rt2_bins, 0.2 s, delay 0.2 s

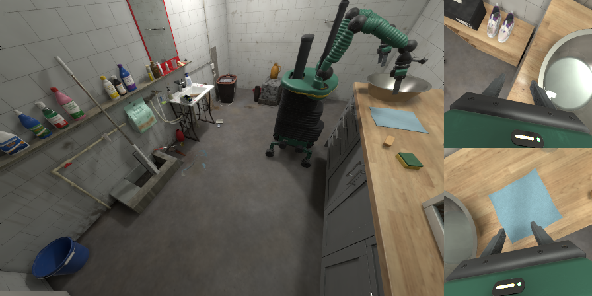R 505 -282 1088, 32 -7 -95, -21 -98 0, 65. L 507 283 1086, 32 8 -94, 21 -98 -1, 65. Base. Camera -54 -1685 1648, -38 59 -71, 88 46 -9

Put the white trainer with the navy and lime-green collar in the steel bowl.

0 128 128 128 128 128 128 104 128 128 128 128 128 128 105 121 137 136
